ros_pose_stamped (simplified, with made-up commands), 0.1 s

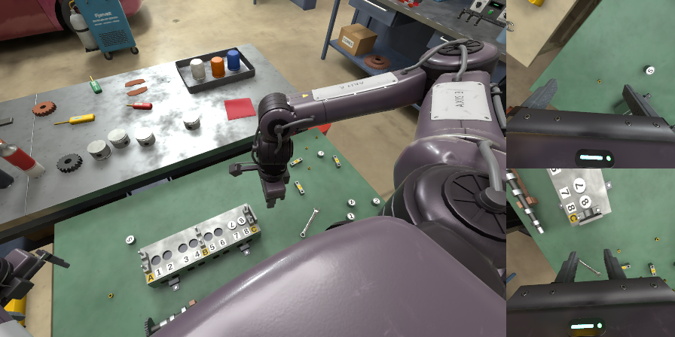R 348 -269 209, 0 0 -100, 91 -42 0, 43. L 479 305 182, 0 0 -100, 50 -87 0, 110. Base. Head -36 54. Camera 114 -44 790, 47 -35 -81, -59 -81 0
right_pose: {position: {x: 0.3483, y: -0.2692, z: 0.2095}, orientation: {x: 0.844, y: 0.536, z: 0.002, w: 0.000}}
right_gripper: {position: 0.0430}
left_pose: {position: {x: 0.4788, y: 0.3046, z: 0.1824}, orientation: {x: 0.966, y: 0.257, z: -0.001, w: 0.001}}
left_gripper: {position: 0.1100}
base: {forward: 0.0000, left: 0.0000, turn_left: 0.000}
head: {pan: -0.628, tilt: 0.942}

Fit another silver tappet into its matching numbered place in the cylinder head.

right_pose: {position: {x: 0.3292, y: -0.3148, z: 0.2077}, orientation: {x: 0.883, y: 0.468, z: 0.002, w: 0.000}}
left_pose: {position: {x: 0.4791, y: 0.3048, z: 0.1824}, orientation: {x: 0.966, y: 0.257, z: -0.001, w: 0.001}}
